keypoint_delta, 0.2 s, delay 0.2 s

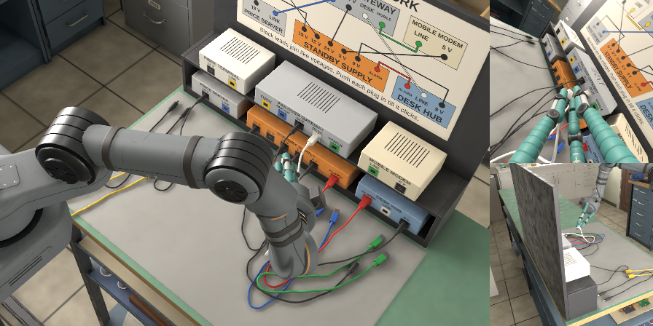R 127 1075 812, 2 35 94, 1 -94 35, 16. Base. Camera 1257, 3 80 60, 100 -4 0

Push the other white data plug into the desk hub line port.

R500500500500485506500515494 B500488500
